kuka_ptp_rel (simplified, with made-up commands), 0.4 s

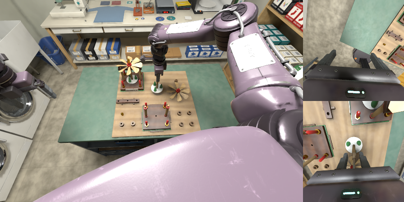R joints 97 31 -125 67 -62 17 59, 589 -271 154, 0 0 -100, 93 -36 0, 36. L joints 125 43 -131 90 -75 25 132, 532 293 323, 0 0 -100, 0 -100 0, 110. Torso joints 897. Base. Head -23 59. Camera 121 -27 733, 48 -21 -86, -39 -92 0

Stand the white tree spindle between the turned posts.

R: GRIP(0.0)
